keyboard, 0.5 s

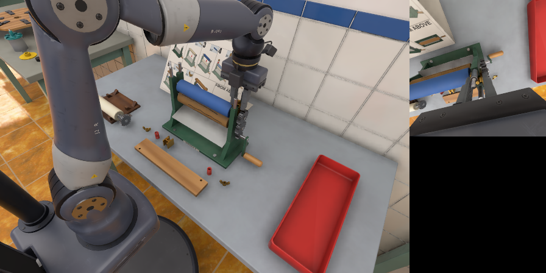R 105 381 494, 1 100 0, 77 0 -64, 24. Camera 607, 1 73 69, 100 -2 0

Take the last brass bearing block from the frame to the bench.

> r26 x24
